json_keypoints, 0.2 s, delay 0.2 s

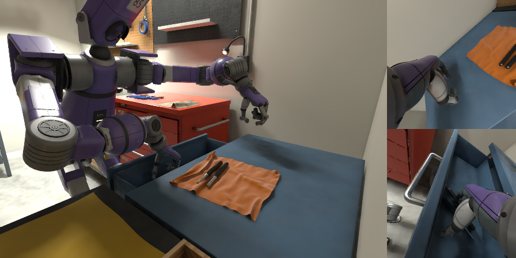R 319 102 757, -4 -17 -98, 24 95 -18, 58, tips 15 -3 124, 15 96 125, 6 44 74, -10 40 66. L 559 306 963, 0 0 -100, -99 14 0, 15, tips 17 -25 106, 17 -68 108, 7 -44 75, -10 -40 66. Base. Camera 865 -380 1156, -62 73 -28, 76 65 1
{"right": {"points": [324.6, 122.1, 875.0, 310.0, 64.6, 763.7, 328.9, 138.6, 750.0], "thumb": [15.1, -2.7, 124.3], "index": [15.0, 96.0, 125.5], "middle": [6.1, 43.8, 74.3], "ring": [-10.1, 40.2, 66.2]}, "left": {"points": [559.2, 305.9, 1082.6, 541.5, 308.4, 962.6, 576.6, 303.5, 962.6], "thumb": [17.3, -25.4, 106.5], "index": [17.2, -68.1, 107.6], "middle": [6.6, -43.6, 74.7], "ring": [-9.9, -40.0, 66.1]}, "base": [0.0, 0.0, 0.000]}

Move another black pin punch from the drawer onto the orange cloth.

{"right": {"points": [346.7, 140.6, 873.0, 327.1, 84.6, 761.8, 352.2, 156.4, 748.0], "thumb": [15.9, -2.2, 124.1], "index": [15.4, 95.7, 125.2], "middle": [6.1, 43.9, 74.0], "ring": [-10.2, 40.4, 65.6]}, "left": {"points": [559.2, 305.9, 1082.6, 541.3, 308.5, 962.6, 576.9, 303.5, 962.6], "thumb": [17.2, -25.2, 106.5], "index": [17.2, -68.0, 107.6], "middle": [6.6, -43.6, 74.8], "ring": [-9.9, -39.8, 65.9]}, "base": [0.2, 0.1, 0.000]}
